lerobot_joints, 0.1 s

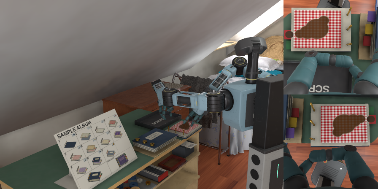R joints 113 -7 -110 105 -103 62 4, 376 144 97, 43 19 -88, 42 -91 1, 55, tips 18 -92 115, 19 -21 85, -19 38 131, -19 -38 130. L joints 85 28 -84 50 -77 107 139, 532 216 96, -40 -18 -90, -42 91 0, 55, tips 18 92 115, 19 21 85, -19 -38 131, -19 38 131. Torso joints 636. Base. Camera -1134 1291 850, 85 -44 -29, -47 -88 -3
{"right_j1.pos": 113.2, "right_j2.pos": -7.4, "right_j3.pos": -109.7, "right_j4.pos": 105.4, "right_j5.pos": -103.5, "right_j6.pos": 62.0, "right_j7.pos": 4.3, "right_grip.pos": 49, "right_thumb_x.pos": 18.3, "right_thumb_y.pos": -92.4, "right_thumb_z.pos": 114.9, "right_index_x.pos": 18.6, "right_index_y.pos": -21.4, "right_index_z.pos": 85.1, "right_middle_x.pos": -18.6, "right_middle_y.pos": 37.8, "right_middle_z.pos": 131.0, "right_ring_x.pos": -18.6, "right_ring_y.pos": -37.8, "right_ring_z.pos": 130.5, "left_j1.pos": 84.5, "left_j2.pos": 28.3, "left_j3.pos": -84.1, "left_j4.pos": 50.2, "left_j5.pos": -76.6, "left_j6.pos": 106.9, "left_j7.pos": 139.4, "left_grip.pos": 49, "left_thumb_x.pos": 18.2, "left_thumb_y.pos": 92.1, "left_thumb_z.pos": 114.8, "left_index_x.pos": 18.6, "left_index_y.pos": 21.4, "left_index_z.pos": 84.9, "left_middle_x.pos": -18.6, "left_middle_y.pos": -38.1, "left_middle_z.pos": 131.3, "left_ring_x.pos": -18.6, "left_ring_y.pos": 37.5, "left_ring_z.pos": 131.0, "t1.pos": 635.8, "forward.pos": 0.0, "left.pos": 0.0, "turn_left.pos": 0.0}

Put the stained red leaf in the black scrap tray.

{"right_j1.pos": 112.8, "right_j2.pos": -0.7, "right_j3.pos": -113.0, "right_j4.pos": 110.4, "right_j5.pos": -106.8, "right_j6.pos": 59.1, "right_j7.pos": 4.1, "right_grip.pos": 49, "right_thumb_x.pos": 18.3, "right_thumb_y.pos": -92.3, "right_thumb_z.pos": 115.0, "right_index_x.pos": 18.6, "right_index_y.pos": -21.5, "right_index_z.pos": 84.8, "right_middle_x.pos": -18.6, "right_middle_y.pos": 38.0, "right_middle_z.pos": 131.0, "right_ring_x.pos": -18.6, "right_ring_y.pos": -37.6, "right_ring_z.pos": 130.5, "left_j1.pos": 84.5, "left_j2.pos": 26.1, "left_j3.pos": -85.1, "left_j4.pos": 55.3, "left_j5.pos": -80.6, "left_j6.pos": 99.8, "left_j7.pos": 145.0, "left_grip.pos": 49, "left_thumb_x.pos": 18.3, "left_thumb_y.pos": 92.2, "left_thumb_z.pos": 114.7, "left_index_x.pos": 18.6, "left_index_y.pos": 21.5, "left_index_z.pos": 84.7, "left_middle_x.pos": -18.6, "left_middle_y.pos": -38.4, "left_middle_z.pos": 131.2, "left_ring_x.pos": -19.6, "left_ring_y.pos": 37.9, "left_ring_z.pos": 131.0, "t1.pos": 635.8, "forward.pos": 0.0, "left.pos": 0.0, "turn_left.pos": 0.0}
